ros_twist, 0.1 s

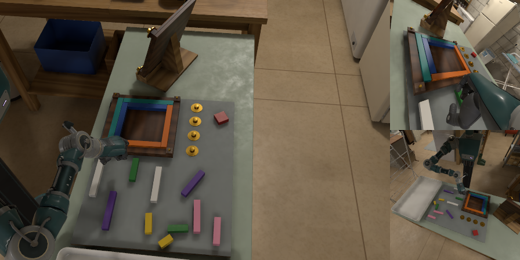R 387 65 69, -2 2 -100, 71 70 0, 17, tips 17 24 107, 17 70 108, 6 43 75, -10 40 66, -22 39 59. Base. Camera 736 -572 1144, -7 59 -81, 99 11 -1

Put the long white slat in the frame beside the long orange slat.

twist: {linear: {x: -0.059, y: -0.060, z: 0.004}, angular: {x: -0.02, y: -0.03, z: -0.76}}
gripper: {position: 0.017}
thumb: {thumb_x: 0.000, thumb_y: 0.000, thumb_z: 0.000}
index: {index_x: 0.000, index_y: 0.000, index_z: 0.000}
middle: {middle_x: 0.000, middle_y: 0.000, middle_z: 0.000}
ring: {ring_x: 0.000, ring_y: 0.000, ring_z: 0.000}
little: {little_x: 0.000, little_y: 0.000, little_z: 0.000}
cmd_vel: {linear: {x: 0.000, y: 0.000}, angular: {z: 0.00}}
